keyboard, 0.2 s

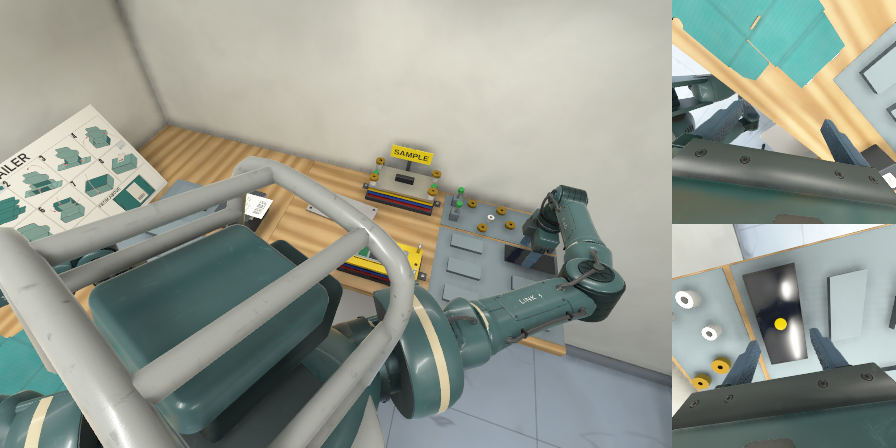R 553 763 531, 0 100 -2, -30 -2 -95, 70. L -375 656 303, 0 100 0, -19 0 98, 110. Base. Camera 1654, 2 77 63, 100 -2 0

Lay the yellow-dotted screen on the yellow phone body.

R> d1
